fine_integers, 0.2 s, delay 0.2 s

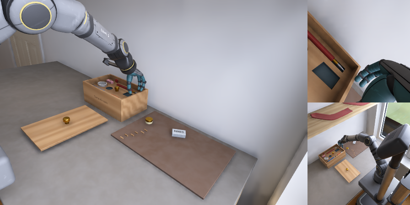R 668 22 132, 2 0 -100, 100 0 2, 44, tips 13 11 104, 18 68 106, 3 68 105. Base. Camera 126 -512 472, 70 55 -46, 65 -76 9
66848,2175,13241,22053,22149,143,4434,1277,1102,10447,1805,6814,10571,315,6778,10528,0,0,0

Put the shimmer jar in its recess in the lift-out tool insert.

67142,-6286,9044,22164,22277,41,4409,1276,1088,10446,1808,6793,10570,313,6758,10524,5,4,-1
